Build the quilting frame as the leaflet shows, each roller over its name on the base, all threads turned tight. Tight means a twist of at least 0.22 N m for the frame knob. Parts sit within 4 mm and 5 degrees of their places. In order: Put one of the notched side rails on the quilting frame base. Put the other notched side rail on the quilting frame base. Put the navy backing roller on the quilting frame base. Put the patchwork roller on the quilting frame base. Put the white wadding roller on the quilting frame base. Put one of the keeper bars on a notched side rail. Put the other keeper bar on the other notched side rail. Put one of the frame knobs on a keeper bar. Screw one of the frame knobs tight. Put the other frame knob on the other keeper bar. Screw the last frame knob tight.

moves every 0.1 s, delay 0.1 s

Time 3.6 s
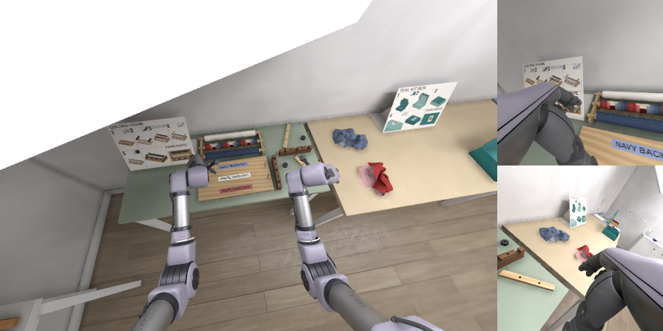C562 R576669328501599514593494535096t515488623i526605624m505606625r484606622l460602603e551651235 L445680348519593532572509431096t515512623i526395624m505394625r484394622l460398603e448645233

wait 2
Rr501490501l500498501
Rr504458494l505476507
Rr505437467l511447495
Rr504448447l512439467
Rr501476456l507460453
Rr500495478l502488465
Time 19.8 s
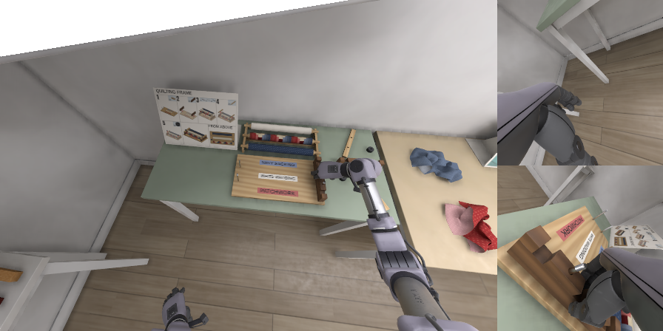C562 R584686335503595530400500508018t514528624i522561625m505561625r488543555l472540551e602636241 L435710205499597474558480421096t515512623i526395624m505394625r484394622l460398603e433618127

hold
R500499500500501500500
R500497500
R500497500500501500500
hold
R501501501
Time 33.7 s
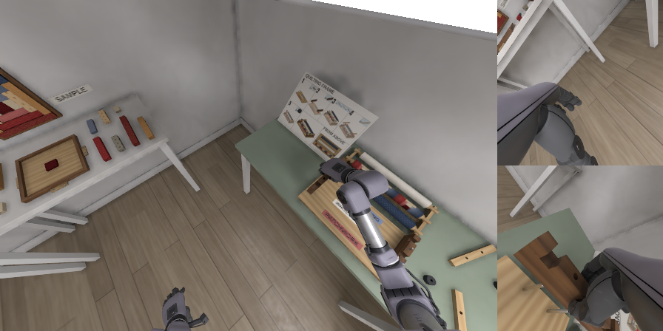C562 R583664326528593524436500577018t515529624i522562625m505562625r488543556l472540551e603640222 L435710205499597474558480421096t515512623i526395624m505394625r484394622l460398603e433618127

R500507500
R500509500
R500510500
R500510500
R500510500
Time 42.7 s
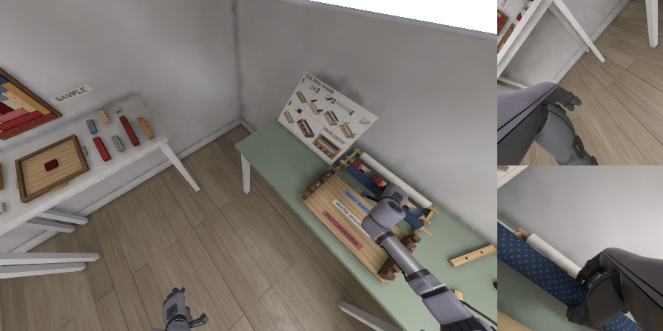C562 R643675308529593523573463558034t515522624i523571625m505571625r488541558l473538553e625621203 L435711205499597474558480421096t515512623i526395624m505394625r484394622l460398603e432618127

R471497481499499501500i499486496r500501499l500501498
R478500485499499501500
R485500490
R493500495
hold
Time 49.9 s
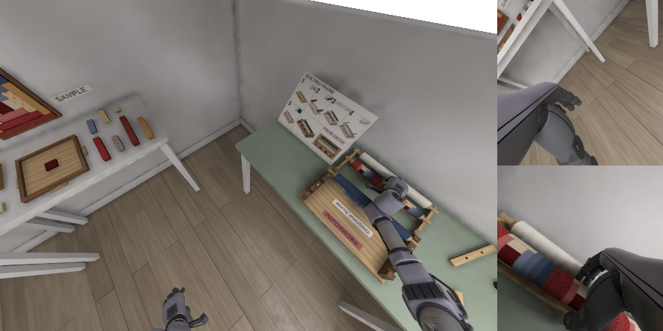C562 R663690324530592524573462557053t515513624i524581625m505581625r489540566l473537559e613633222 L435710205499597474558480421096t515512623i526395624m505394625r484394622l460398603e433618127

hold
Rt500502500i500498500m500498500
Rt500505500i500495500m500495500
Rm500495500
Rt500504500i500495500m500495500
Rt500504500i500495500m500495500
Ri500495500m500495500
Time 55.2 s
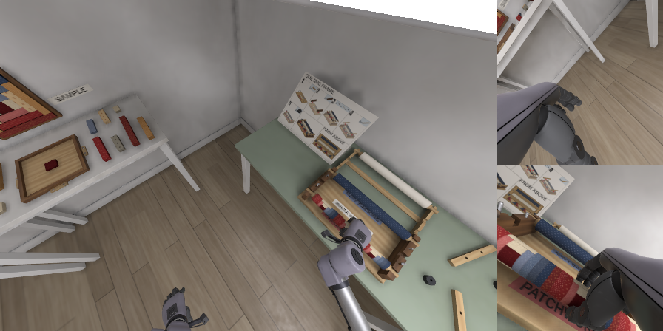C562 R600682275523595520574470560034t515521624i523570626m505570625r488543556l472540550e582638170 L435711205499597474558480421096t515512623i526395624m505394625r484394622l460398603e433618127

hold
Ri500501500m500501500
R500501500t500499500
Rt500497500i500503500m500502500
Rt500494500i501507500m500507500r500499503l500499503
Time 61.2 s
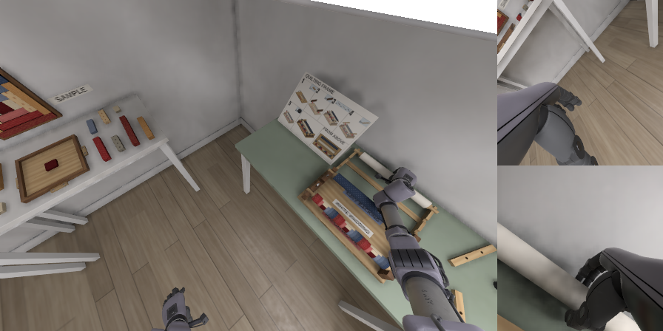C562 R678690335530592523573462557043t515518624i523576626m505575626r489540566l473538559e609631242 L435710205499597474558480421096t515512623i526395624m505394625r484394622l460398603e433618127

Rt500504500i499494500m500494500
Rt500504500i499494500m500499500
Rt501509498i500495499m500495498r500500499
Rt502520495i499491497m500490496r500500497l500500498
R500499499t503529491i499486495m500486494
R501491500t502528492i499486496r500500497l500500497
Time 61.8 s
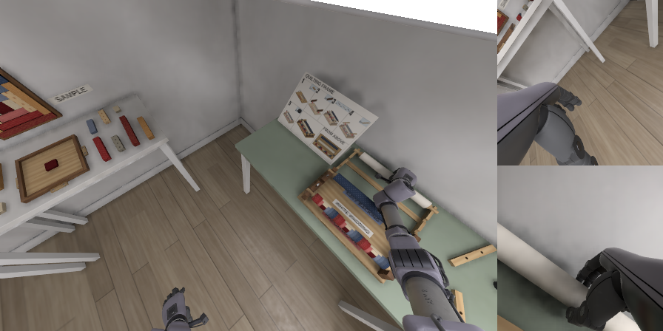C562 R678690335530592523573462557034t515521624i523570625m505570625r489540563l473538558e609631242 L435710205499597474558480421096t515512623i526395624m505394625r484394622l460398603e433618127

R500481499t502529491i499485496m500486495r500500497
R494471495i499486497l500500498
R485466488500500501500r500500497l500500498
R472468478
R462475471499500501500r500501497l500501498
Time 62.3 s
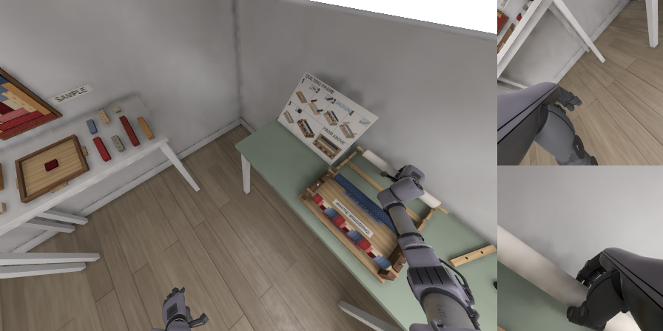C562 R671676330530592524573462557034t514522624i523570625m505570625r489540559l473538554e619626226 L435711205499597474558480421096t515512623i526395624m505394625r484394622l460398603e432618127

R455483467498500502500
R452488465t504528491r500501498l500501498
R452492464499499502500
R453494464499499502500i499485496r500501499l500501498
R453495464
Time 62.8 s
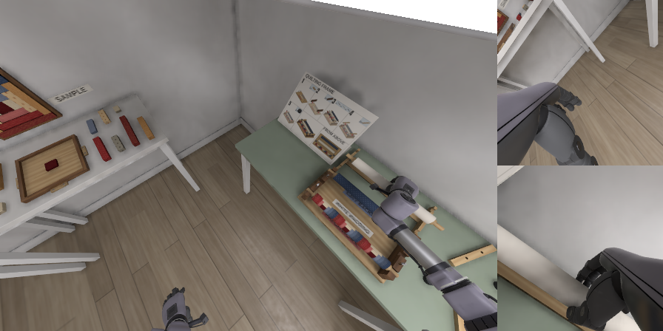C562 R649670313528593523573464558034t515522624i523570625m505570625r488541557l473539552e629615210 L435710205499597474558480421096t515512623i526395624m505394625r484394622l460398603e433618127

R452495464498500502500
R452498465r500501499l500501499
R454500466499500502500
R459504469499500502500
R467508475
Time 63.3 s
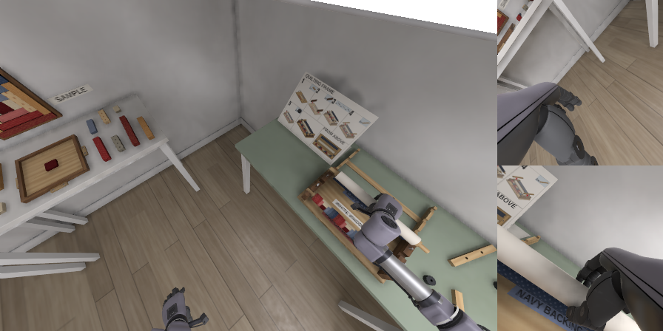C562 R622669292525595521574467559034t515522624i523570625m505570625r488543556l472540550e621622191 L435710205498597474558480421096t515512623i526395624m505394625r484394622l460398603e433618127

R478512485
R488513492
R496508497
hold
R500500500500499501500
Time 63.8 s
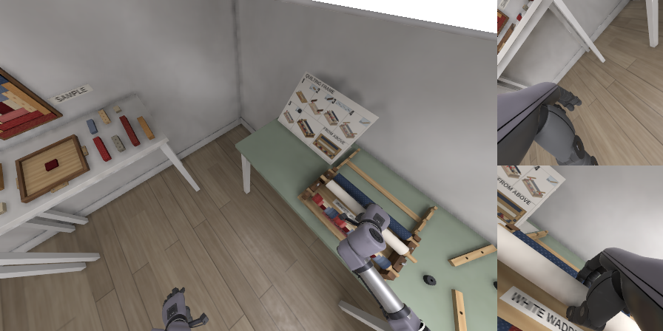C562 R615674288525595520574468559034t515522624i523570625m505570625r488543556l472540550e608631184 L435710205499597474558480421096t515512623i526395624m505394625r484394622l460398603e433618127

hold
hold
R500501500
R500503500
R501504500500499500500
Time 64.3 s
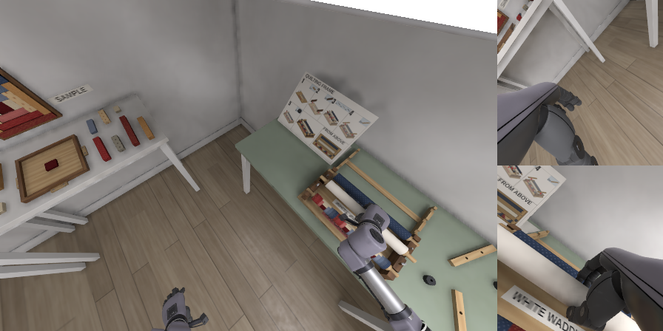C562 R615674288524595521574468560034t515522624i523570625m505570625r488543556l472540550e609631184 L435710205499597474558480421096t515512623i526395624m505394625r484394622l460398603e433618127

R501505500
R501506500
R499507500
R499507500
R500507500
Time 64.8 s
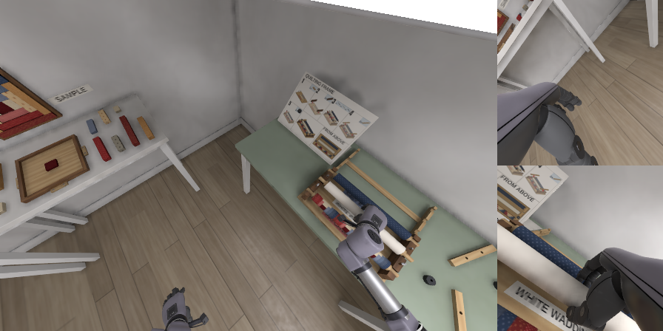C562 R615678288524595521573468560034t515522624i523570625m505570625r488543556l472540550e607632183 L435710205499597474558480421096t515512623i526395624m505394625r484394622l460398603e433618127

R501507500
R500507500
R500506500
R500505500
R500503500
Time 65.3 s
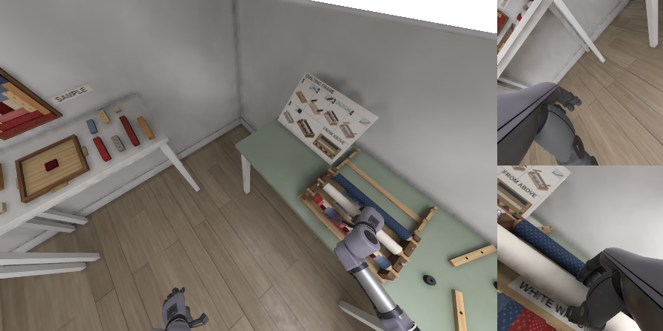C562 R615682288524595521573468560034t515522624i523570625m505570625r488543556l472540550e604634183 L435710205499597474558480421096t515512623i526395624m505394625r484394622l460398603e433618127

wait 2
R500501500t501515497i499492498m500493498
Rt500499500i500499500m500499500
Ri500501500m500501500
hold
Rt500500499i500501500m500501500
Rt500499500i500501500m500501500
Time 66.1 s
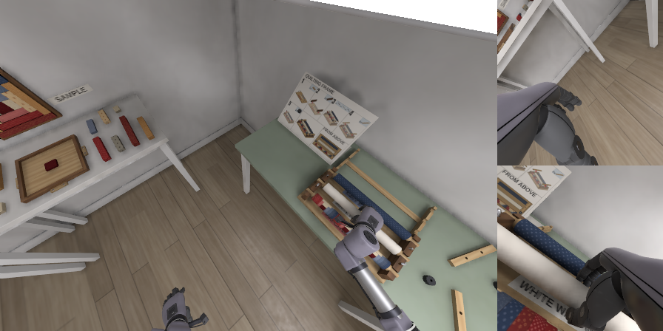C562 R615682288524595521573468560038t515520624i523572626m505572625r488543556l472540550e604634183 L435711205499597474558480421096t515512623i526395624m505394625r484394622l460398603e433618127

Rt500495500i500505500m500505500r500500501
Rt500493501i501509500m500509500r500498505l500499504
Rt500495501i501507500m500507500r500497506l500499505
Rt500498500i500503500m500503500r500498507l500499505
Rr500499505l500499504
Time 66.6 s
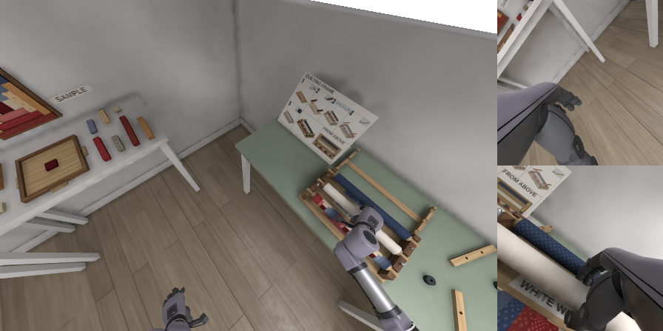C562 R615682288524595521573468560052t515513625i524580626m505581625r489540561l473539554e604634183 L435710205499597474558480421096t515512623i526395624m505394625r484394622l460398603e433618127

Rr500500504l500499504
R500495500l500499503
R500487500l500499502
R501477500r500500501
R501467500
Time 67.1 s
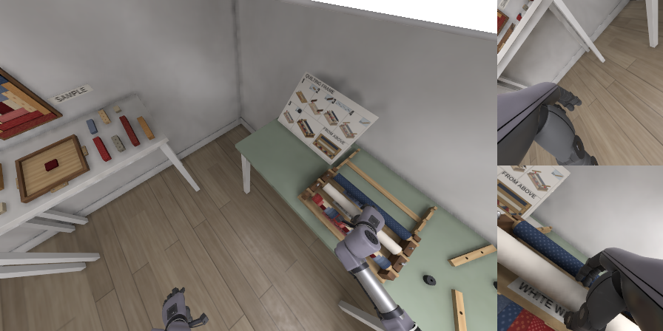C562 R615678288524595521573468560051t515514624i523580626m505580625r489540565l473538559e608631184 L435710205499597474558480421096t515512623i526395624m505394625r484394622l460398603e433618127

R500466500
R500473500
R500483500
hold
hold
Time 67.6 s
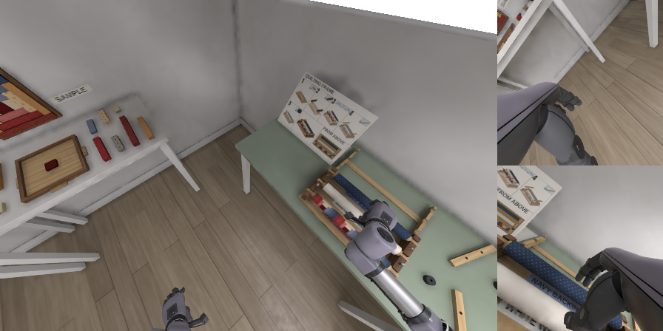C562 R615665287524595521573468560051t515514624i523580626m505580625r489540566l473538559e619622187 L435711205499597474558480421096t515512623i526395624m505394625r484394622l460398603e432618127

R499500500
hold
B499498497
B495491487
B489480472
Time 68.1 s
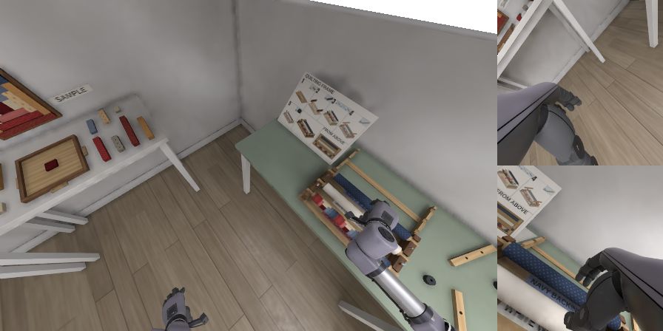C562 R615665288524595521573468560051t515514624i523580626m505580625r489540566l473538559e620622186 L435710205498597474558480421096t515512623i526395624m505394625r484394622l460398603e433618127

B484470457
B479462445
B475457437
B471452430
B470450427
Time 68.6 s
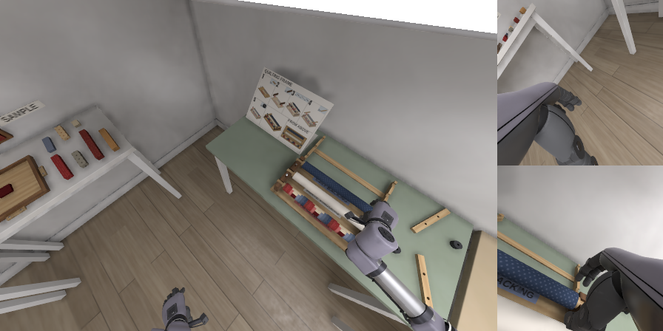C562 R615665288524595521573468560051t515514624i523580626m505580625r489540566l473538559e622622183 L435710205499597474558480421096t515512623i526395624m505394625r484394622l460398603e434619128

B470450427
B472453431
B475458437
B478463445
B483471457
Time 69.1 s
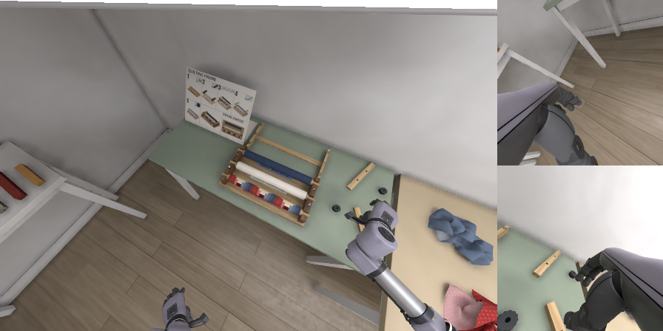C562 R615664288524595521573468560051t515514624i523580626m505580625r489540566l473538559e619622187 L435711205499597474558480421096t515512623i526395624m505394625r484394622l460398603e433619127

B489481472
B495491487
hold
hold
hold
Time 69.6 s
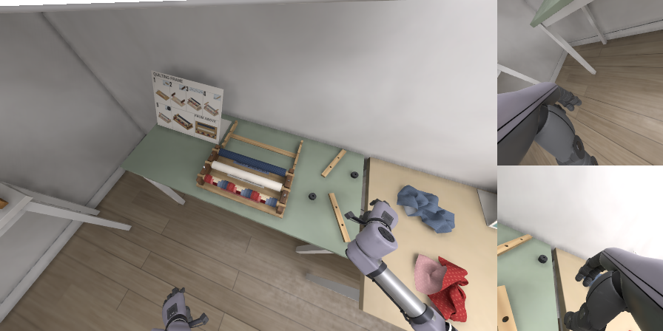C562 R615665288524595521573468560051t515514624i523580626m505580625r489540566l473538559e619622187 L435710205499597474558480421096t515512623i526395624m505394625r484394622l460398603e433618127

hold
hold
hold
R499502507499495499500t500501500i500499500m500499500
R499504514498490499500t500504500i500496500m500496500
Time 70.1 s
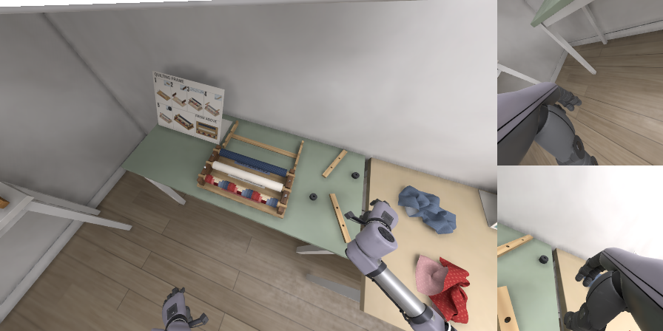C562 R615665288524595521573468561051t515514624i523580626m505580625r489540566l473538559e619622188 L435710205499597474558480421096t515512623i526395624m505394625r484394622l460398603e433618127

R499506521497486498500t500505500i500495500m500495500
R498507526496482497500t500505500i500495500m500495500
R497510531495478497500t500504500i500496500m500496500
R497511536494475497500t501506499i500496499m500497499r500500499
R497511538494474497500t500499500i500499500m500499500r500501500
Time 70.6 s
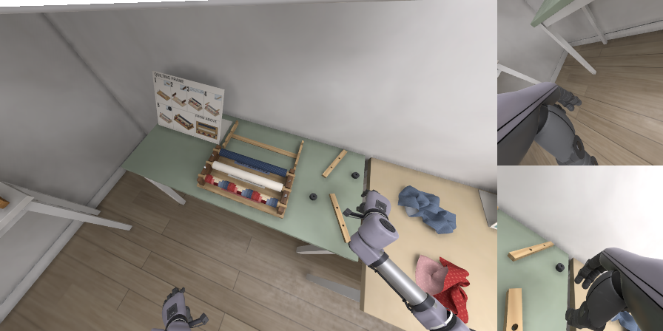C562 R614669301522595520547471583039t515520624i523574626m505574625r489540566l473538559e623621196 L435710205499597474558480421096t515512623i526395624m505394625r484394622l460398603e433618127

R496511537495474497500t500501500i500498500m500499500r500501500
R496512537495473497500t500509499i500495499m500495499r500500499l500500499
R496512538494473497500t500500501i500501500m500499500r500499500l500500501
R497511539494473497500i500502500m500501500l500500501
R497511539495473496500t500495501r500500501l500500501
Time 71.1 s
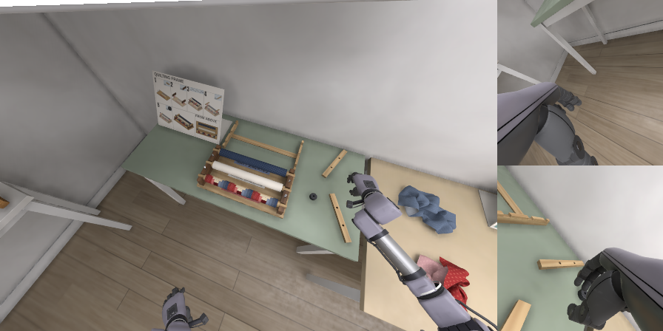C562 R612676322518597519500481598031t515525624i523571625m505570625r489540565l473538559e619628211 L435710205499597474558480421096t515512623i526395624m505394625r484394622l460398603e433618127

R497511538495474496500
R496511538494474497500
R496511539494473497500
R497510537495474496500
R497508531496478497500
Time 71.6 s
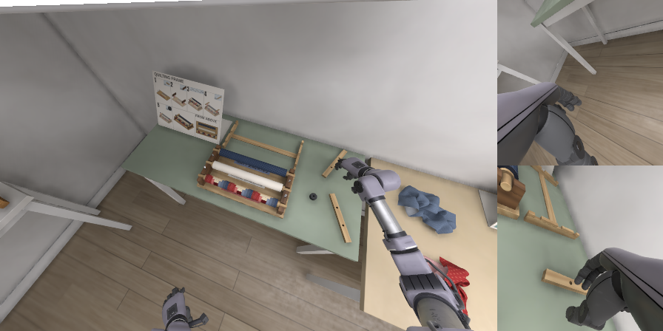C562 R611682342515597517452492588037t515521625i523573625m505573625r489540566l473538560e609633236 L435711205499597474558480421096t515512623i526395624m505394625r484394622l460398603e433618127

R496507526496481497500
R497505520497485498500
R498505516497489498500
R500503509499494499500
hold
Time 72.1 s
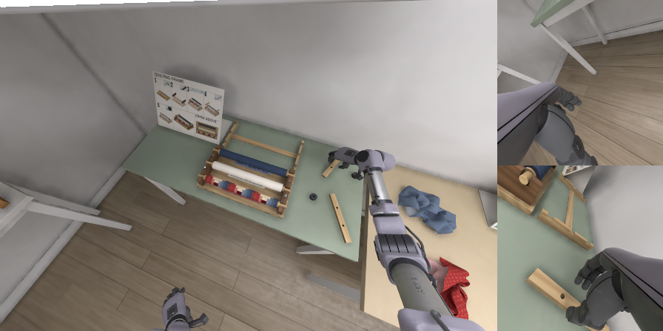C562 R609685354514598515429500571037t515521625i523573625m505573625r489540566l473538560e600630255 L435711205499597474558480421096t515512623i526395624m505394625r484394622l460398603e433618127

hold
R500499499
hold
R500500500
hold
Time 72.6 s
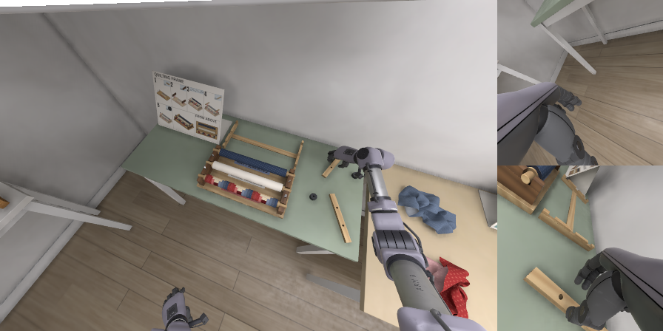C562 R609685354514598515429499570037t515521625i523573625m505573625r489540566l473538560e600630254 L435711205499597474558480421096t515512623i526395624m505394625r484394622l460398603e433618127

R500503500
R501505500499500499500
R501505500
R500505500
R500506499
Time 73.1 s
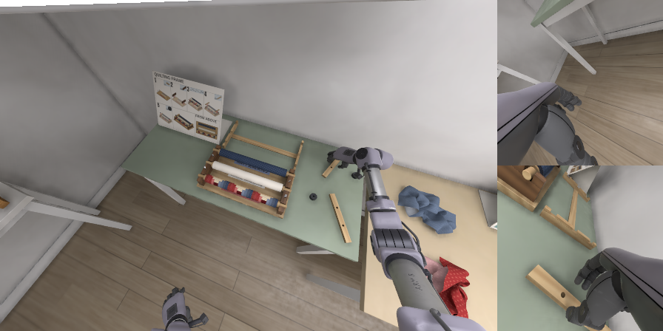C562 R609688354515598514429501570037t515521625i523573625m505573625r489540566l473538560e599630255 L435710205499597474558480421096t515512623i526395624m505394625r484394622l460398603e433618127

R500506499
R500505500
R500505501
R500506500
R500506500
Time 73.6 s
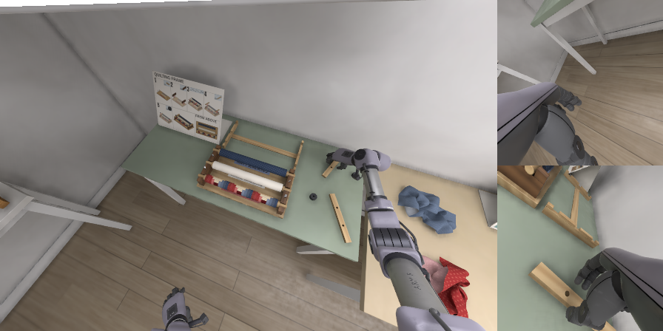C562 R609690354515598514429501570037t515521625i523573625m505573625r489540566l473538560e599630256 L435710205499597474558480421096t515512623i526395624m505394625r484394622l460398603e433618127

R500505500
R500505500
R500506500
R500506500
R500505500
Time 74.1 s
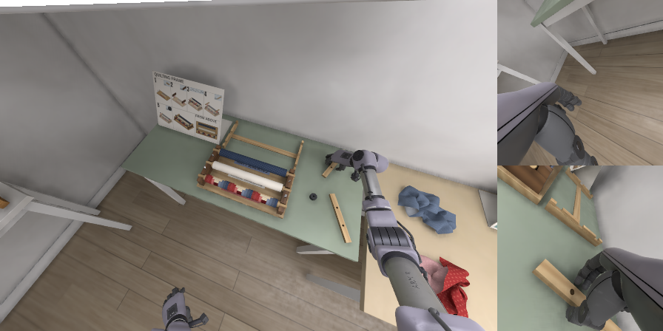C562 R610694354515598514429501570037t515521625i523573625m505573625r489540566l473538560e597630257 L435710205499597474558480421096t515512623i526395624m505394625r484394622l460398603e433618127

R500505500
R500505500
R500500500
hold
hold
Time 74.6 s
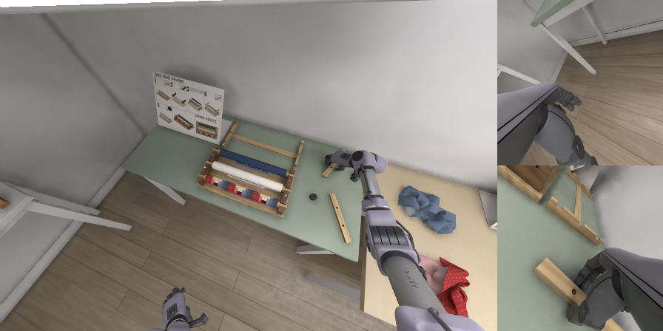C562 R610695354515598514429501570037t515521625i523573625m505573625r489540566l473538560e597630257 L435710205499597474558480421096t515512623i526395624m505394625r484394622l460398603e433618127

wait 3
Rt500502499
Rt500506499i500497500m500496500
Rt500506500i500496500
Rt500504500i500496500m500496500
Rt500503500i500496500m500496500
Rt500503500i500496500m500496500
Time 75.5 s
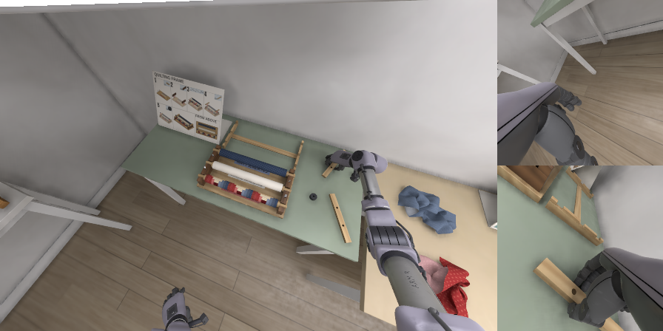C562 R609695354515598514429501570027t515527624i522569625m505569625r489540566l473538560e597630257 L435710205499597474558480421096t515512623i526395624m505394625r484394622l460398603e433618127

Rt500503500i500495500m500496500
Rt500503500i500495500m500496500
Rt500499500i500495500m500501500
Rt500505499i500498499m500498499l500500499
Rt501515496i500494498m500494498r500500497l500500498
Rt502525491i499490496m500489495l500500497
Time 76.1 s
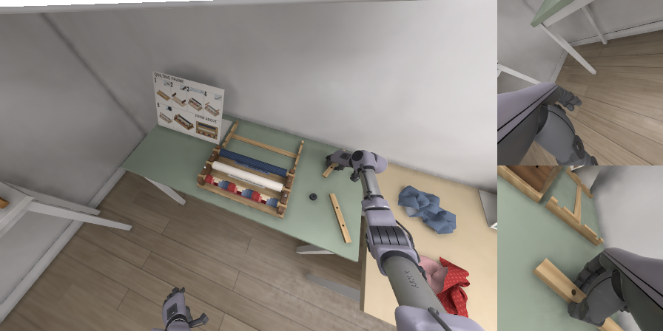C562 R609695354515598514429501570020t515529624i522565625m505565625r489540566l473538559e597630257 L435711205499597474558480421096t515512623i526395624m505394625r484394622l460398603e433618127

Rt503525491i499488496m500489495r500500497
R499494500i499487496m500488495r500500497l500500497
R498485500r500500497
R489476498500498500500r500500497l500500498
R475472496500495500500r500500497l500500498
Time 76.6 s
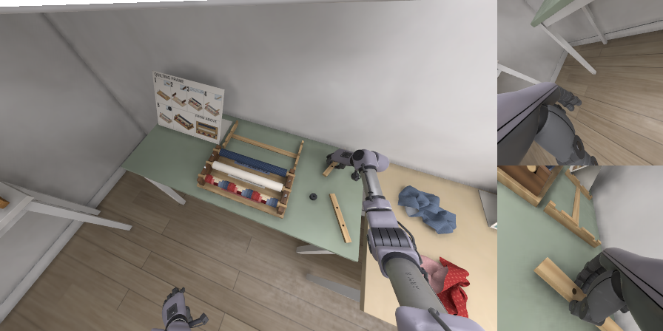C562 R607689354515598515428501569018t515531624i522564625m505564625r489540561l473538555e598631255 L435711205499597474558480421096t515512623i526395624m505394625r484394622l460398603e433618127

R461472493500492500500
R451473491500490500500r500501497l500501498
R446474491500489501500
R444475491500488501500
R442476491499487501500r500501499l500501498
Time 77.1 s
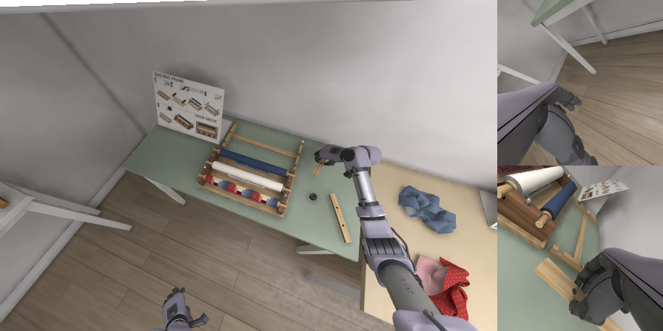C562 R582674349512598518416500555018t515531624i522564625m505564625r488541557l473538553e593637250 L435711205499597474558480421096t515512623i526395624m505394625r484394622l460398603e433618127

R443478490499488500500
R447478491500489500500
R454481493500490501500
R463484495499492501500
R473489496499494500500
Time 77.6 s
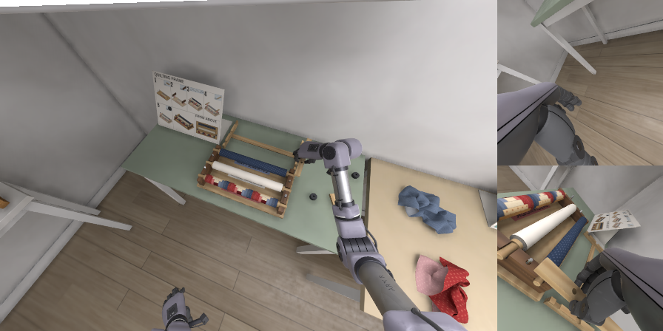C562 R556664345508598519408500538018t515531624i522564625m505564625r488542556l472539551e576642253 L435710205498597474558480421096t515512623i526395624m505394625r484394622l460398603e433618127

R484493498
hold
hold
hold
hold
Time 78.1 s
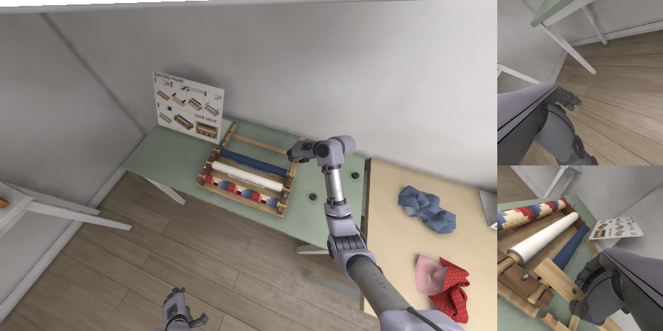C562 R552662344508598519407501536018t515531624i522564625m505564625r488542556l472539551e573642254 L435710205499597474558480421096t515512623i526395624m505394625r484394622l460398603e433618127

B495503500
B484509500
R499501497 B471517500
B460523500
B453527499
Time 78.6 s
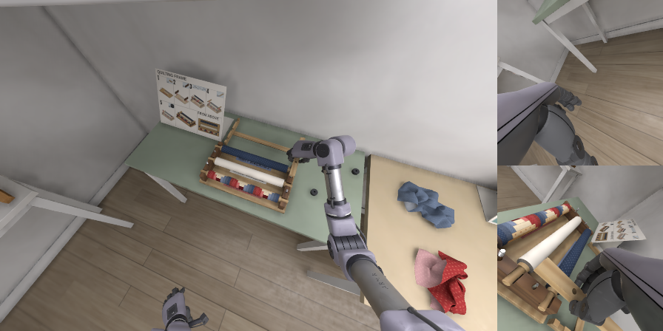C562 R552662344508598519407501536018t515531624i522564625m505564625r488542556l472539551e574642256 L435711205499597474558480421096t515512623i526395624m505394625r484394622l460398603e433619129

B452528499
B456525500
B465520500
B476514500
hold
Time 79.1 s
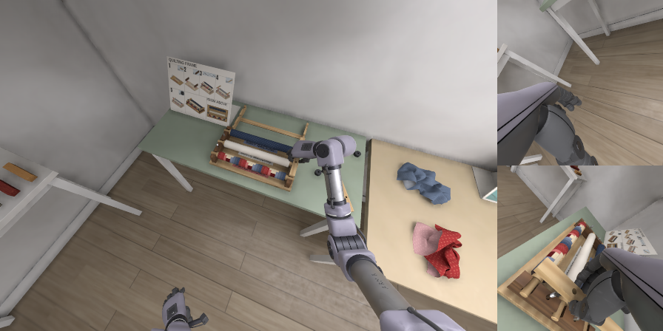C562 R552662344508598519407501536018t515531624i522564625m505564625r488542556l472539551e573642254 L435710204499597474558480421096t515512623i526395624m505394625r484394622l460398603e433618128

hold
hold
hold
hold
hold
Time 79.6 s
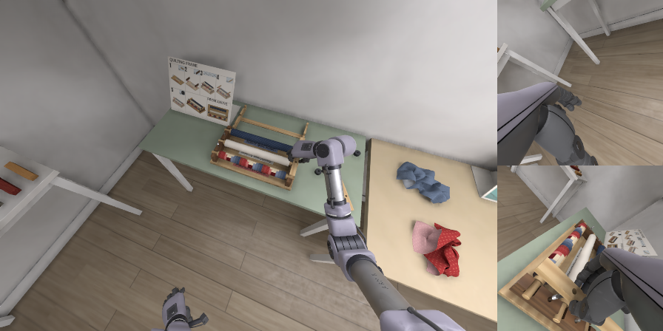C562 R552662344508598519407501536018t515531624i522564625m505564625r488542556l472539551e573642254 L435710205499597474558480421096t515512623i526395624m505394625r484394622l460398603e433618127

hold
R501505500
R501510499
R500512499
R500509500
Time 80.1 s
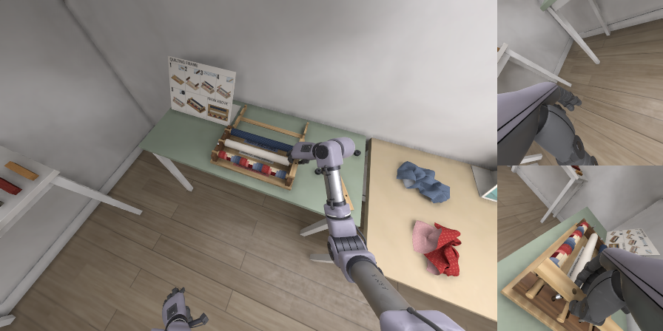C562 R552665344508598519407501536018t515531624i522564625m505564625r488542556l472539551e573643253 L435710205499597474558480421096t515512623i526395624m505394625r484394622l460398603e433618127

R500505500
hold
R500500500
hold
Rt504523491r500501499l500501500
hold
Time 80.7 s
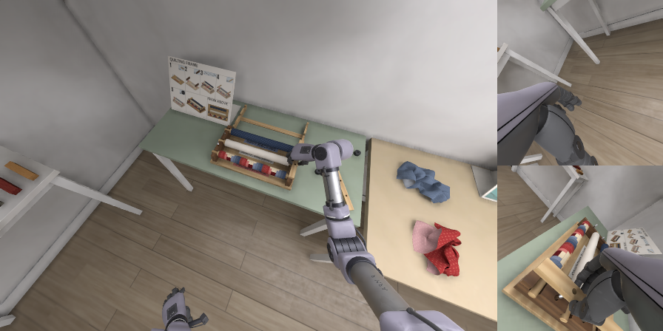C562 R552667344508598519407501536018t515531624i522564625m505564625r488542556l472539551e572643252 L435710205499597474558480421096t515512623i526395624m505394625r484394622l460398603e433618127

hold
R501499501
hold
hold
hold
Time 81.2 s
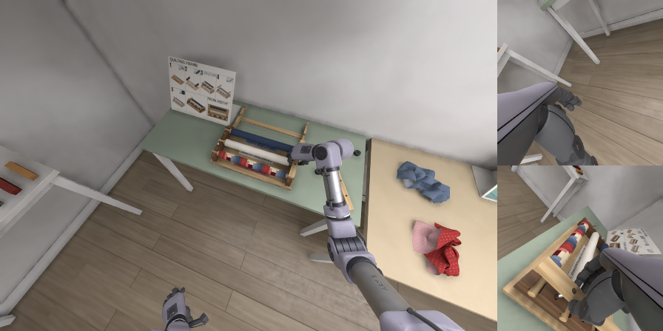C562 R552667344508598519407501536018t516531624i522564625m505564625r488543555l472540551e573643253 L435710205499597474558480421096t515512623i526395624m505394625r484394622l460398603e433618127

R500501500
R500502500501499500500
R500502500
R500502500500499500500
R500502500500498500500
R500502500
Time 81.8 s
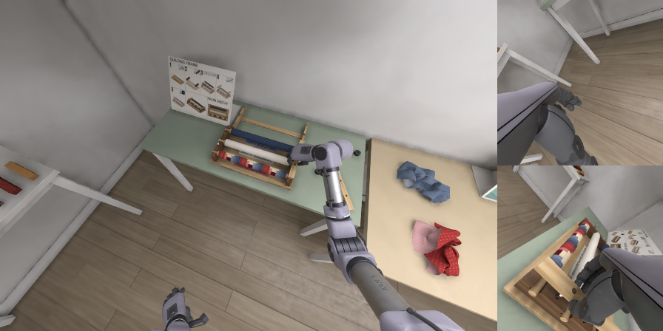C562 R552668344508598520406500534018t516531624i522564625m505564625r488543555l472540551e573643252 L435710205499597474558480421096t515512623i526395624m505394625r484394622l460398603e433618127

R500502499501499500500
R500503499
R500505500500499500500
R500507500
R499507500
